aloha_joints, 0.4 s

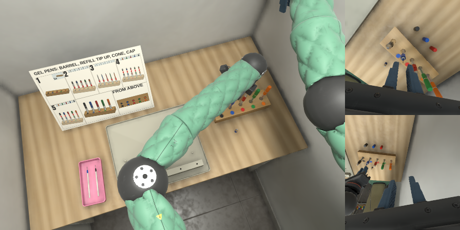R joints 108 -13 115 46 51 101 -46, 993 -385 414, -30 -8 -95, 28 -96 -1, 30. L joints 91 5 -102 74 94 -79 95, 846 -185 164, 0 0 -100, 46 -89 0, 18. Torso joints 719. Base. Camera 534 220 1068, 34 -14 -93, -38 -92 0
[1.593, 0.095, -1.774, 1.290, 1.634, -1.380, 1.663, 0.17, 1.890, -0.224, 2.002, 0.800, 0.887, 1.757, -0.802, 0.27, 0.719, 0.000, 0.000, 0.000]

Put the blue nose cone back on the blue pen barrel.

[1.602, 0.121, -1.800, 1.424, 1.620, -1.351, 1.937, 0.26, 1.890, -0.222, 2.002, 0.795, 0.887, 1.759, -0.800, 0.27, 0.718, 0.000, 0.000, 0.000]
